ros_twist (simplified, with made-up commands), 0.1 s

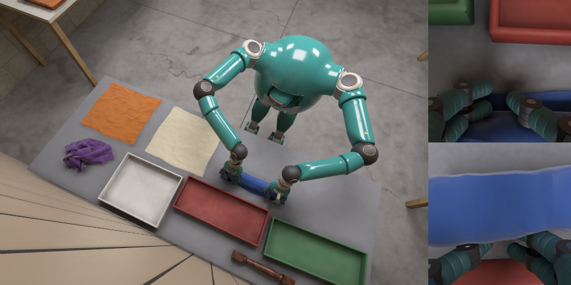R 614 -99 34, 26 0 -97, 0 100 0, 13, tips 0 -15 145, 12 15 147, -12 15 147. L 616 124 32, 25 -1 -97, -2 -100 0, 13, tips 0 15 145, 12 -15 147, -12 -15 146. Base. Camera 922 -72 1116, -39 -15 -91, -40 92 2

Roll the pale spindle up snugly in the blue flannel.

right_twist: {linear: {x: 0.022, y: 0.000, z: 0.020}, angular: {x: 0.00, y: 0.00, z: 0.00}}
right_gripper: {position: 0.013}
right_thumb: {thumb_x: 0.000, thumb_y: 0.000, thumb_z: 0.000}
right_index: {index_x: 0.000, index_y: 0.000, index_z: 0.000}
right_middle: {middle_x: 0.000, middle_y: 0.000, middle_z: 0.000}
left_twist: {linear: {x: 0.023, y: 0.000, z: 0.010}, angular: {x: 0.00, y: 0.00, z: 0.00}}
left_gripper: {position: 0.013}
left_thumb: {thumb_x: 0.000, thumb_y: 0.000, thumb_z: 0.000}
left_index: {index_x: 0.000, index_y: 0.000, index_z: 0.000}
left_middle: {middle_x: 0.000, middle_y: 0.000, middle_z: 0.000}
cmd_vel: {linear: {x: 0.000, y: 0.000}, angular: {z: 0.00}}
